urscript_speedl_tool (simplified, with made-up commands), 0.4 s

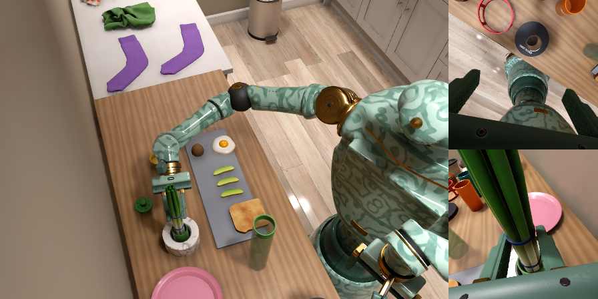R -131 1037 518, 17 42 -89, -98 1 -18, 34. L 318 832 256, 0 100 0, -65 0 76, 110. Base. Camera 1196, 1 81 59, 100 -1 0

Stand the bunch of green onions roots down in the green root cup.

right: speedl(in_tool([-0.011, -0.001, 0.006, 0.00, 0.00, 0.00]), a=5)
right: rq_move(181)
left: speedl(in_tool([0.000, 0.000, 0.000, 0.00, 0.00, 0.00]), a=5)
left: rq_move(0)
set_base([0.000, 0.000, 0.000])
